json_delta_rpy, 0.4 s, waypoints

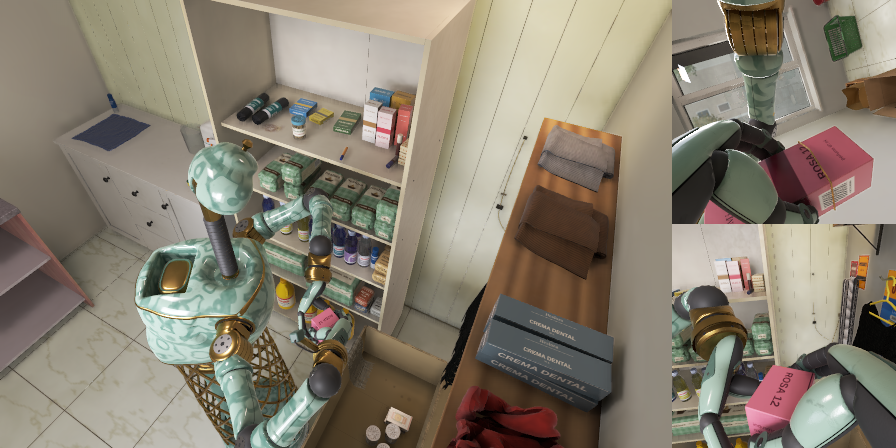R 294 -171 1314, -43 62 -65, 82 57 1, 46, tips 12 9 104, 18 67 105, 4 68 105. L 293 -170 1271, 49 -69 -53, 81 58 0, 45, tips 13 -12 105, 18 -69 105, 4 -70 105. Camera 299 -619 2098, 3 69 -72, 100 -4 1

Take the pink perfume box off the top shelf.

{"right": {"position": {"x": -0.1, "y": -0.1, "z": 0.0}, "grip": 0.37, "thumb": {"thumb_x": 2.2, "thumb_y": 26.0, "thumb_z": -4.9}, "index": {"index_x": -0.9, "index_y": -16.1, "index_z": -3.0}, "middle": {"middle_x": 0.0, "middle_y": -9.1, "middle_z": -2.1}}, "left": {"position": {"x": 0.0, "y": 0.2, "z": 0.3}, "grip": 0.54, "thumb": {"thumb_x": 0.0, "thumb_y": 1.0, "thumb_z": 0.0}, "index": {"index_x": -0.2, "index_y": -1.0, "index_z": 0.0}, "middle": {"middle_x": 0.1, "middle_y": -1.0, "middle_z": 0.0}}}
